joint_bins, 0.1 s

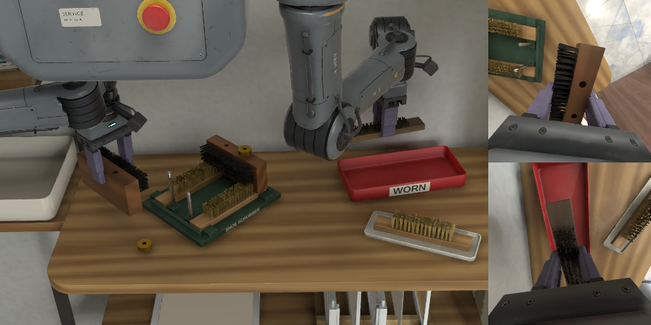R joints 5 -1 31 92 -34 -96 -104, 420 -399 149, 0 -1 -100, -95 -30 0, 33. L joints 0 34 -70 127 68 -102 54, 210 130 189, 0 0 -100, -73 68 0, 55. Torso joints 605. Base. Camera -925 -237 985, 82 8 -57, 7 -100 -5

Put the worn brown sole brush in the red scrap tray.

131 135 129 115 130 135 128 64 128 128 128 128 128 128 128 124 128 128 128 128
